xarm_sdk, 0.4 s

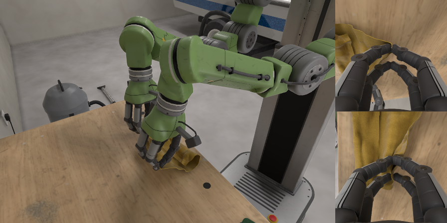R 631 -178 935, 13 13 -98, 99 2 14, 0, tips 19 -2 146, 18 7 147, -18 10 148, -18 -6 147. L 698 -61 953, 19 -19 -96, 98 -5 20, 0, tips 18 5 147, 18 -6 147, -18 -5 147, -18 4 148. Camera 943 247 1364, -56 -59 -58, -71 70 -3
right.set_servo_cartesian([630.8, -178.4, 934.6, 172.0, -7.0, 92.2])
right.set_gripper_position(0)
right.move_thumb(18.5, -1.9, 146.0)
right.move_index(18.4, 7.0, 146.9)
right.move_middle(-18.4, 9.9, 147.6)
right.move_ring(-18.4, -5.6, 147.4)
left.set_servo_cartesian([698.4, -61.1, 952.8, 168.0, 10.0, 85.2])
left.set_gripper_position(0)
left.move_thumb(18.1, 5.3, 147.2)
left.move_index(18.4, -6.3, 147.2)
left.move_middle(-18.4, -4.9, 147.5)
left.move_ring(-18.4, 4.2, 147.8)

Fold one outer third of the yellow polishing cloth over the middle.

right.set_servo_cartesian([627.1, -177.3, 934.6, 171.6, -7.0, 93.7])
right.move_thumb(18.0, 26.6, 125.4)
right.move_index(18.4, -35.1, 114.9)
right.move_middle(-18.4, -34.1, 114.7)
right.move_ring(-18.4, 37.4, 112.6)
left.set_servo_cartesian([687.7, -58.9, 957.5, 168.2, 10.1, 82.5])
left.move_thumb(18.0, -18.8, 133.1)
left.move_index(18.4, 26.9, 125.7)
left.move_middle(-18.4, 29.3, 125.0)
left.move_ring(-18.4, -29.7, 124.3)
